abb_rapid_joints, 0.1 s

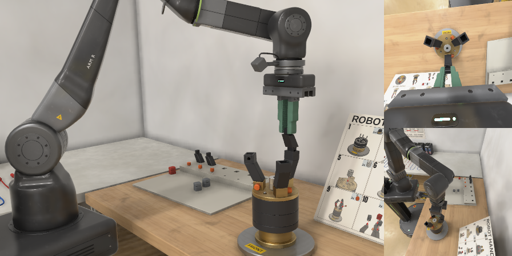R joints 39 38 66 -1 78 -29, 448 -410 270, -4 0 -100, 17 98 -1, 13. Torso joints 529. Base. Camera -394 -896 466, 72 67 -19, 67 -74 -4
MoveAbsJ [39.4,38.1,65.8,-1.4,77.5,-29.0], vmax, fine, tool0;
g_MoveTo 13.0;
Set_torso [528.8];
Set_base [0.0,0.0,0.0];

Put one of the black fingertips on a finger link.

MoveAbsJ [39.4,38.4,66.7,-1.4,76.4,-29.0], vmax, fine, tool0;
g_MoveTo 0.5;
Set_base [-0.1,0.0,0.0];
